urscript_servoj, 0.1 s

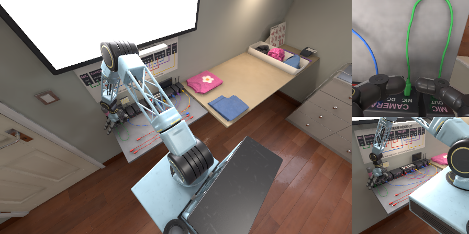R joints 9 58 17 97 -29 28 -57, 747 43 60, 1 2 -100, 12 99 2, 13, tips 0 -19 158, 30 125 157, 0 17 160, -30 125 157. Torso joints 633. Base. Camera -9 151 994, 41 -42 -81, -72 -69 0
servoj([0.1603, 1.0165, 0.2952, 1.6929, -0.5100, 0.4922, -0.9950])
rq_move(234)
set_thumb([0.000, -0.019, 0.158])
set_index([0.030, 0.125, 0.157])
set_middle([0.000, 0.017, 0.160])
set_ring([-0.030, 0.125, 0.157])
set_torso([0.633])
set_base([0.000, 0.000, 0.0000])

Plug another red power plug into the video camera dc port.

servoj([0.1739, 0.9833, 0.2987, 1.7557, -0.5307, 0.4660, -1.0213])
set_index([0.030, 0.124, 0.157])
set_middle([0.000, 0.017, 0.161])
set_base([0.000, 0.000, 0.0001])
